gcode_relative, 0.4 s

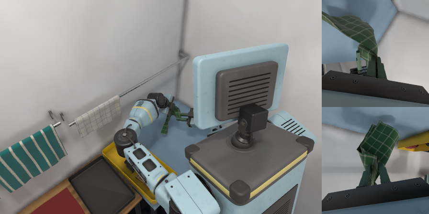R 544 -105 177, 77 54 -35, -64 71 -30, 20. L 571 -85 242, 8 -69 -72, 46 -62 64, 2. Base. Camera -122 456 1099, 60 -39 -70, -52 -85 2

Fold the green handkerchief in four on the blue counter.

T1 G91 G1 X0.3 Y-0.2 Z-0.4 A0.0 B0.0 C0.0 S9.8
T2 G91 G1 X0.0 Y0.0 Z0.0 A0.0 B0.0 C0.0 S3.0
